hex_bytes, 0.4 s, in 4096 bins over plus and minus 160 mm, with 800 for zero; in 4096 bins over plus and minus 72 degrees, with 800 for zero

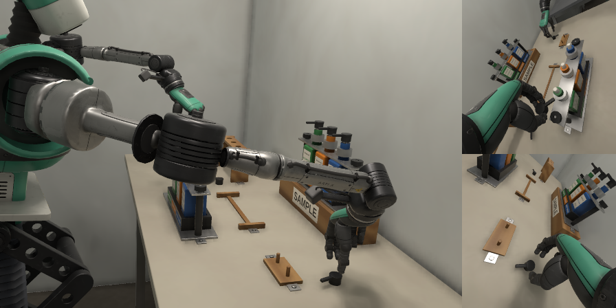R 244 440 829, 0 100 -1, -3 1 100, 40, tips 15 20 124, 24 74 125, 6 75 125, -10 41 65, -22 39 60. L -108 308 1267, 0 100 1, -89 -1 46, 17, tips 15 -30 124, 24 -62 125, 6 -62 125, -10 -43 56, -22 -42 51. Base. Camera 1293, 2 27 96, 100 -6 0

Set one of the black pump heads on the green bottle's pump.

8008008008008008009588008008008008008008008008008008008008008008009D76F06C08027FFB9CFBA800800800800800800800800800800800800800800800800800800
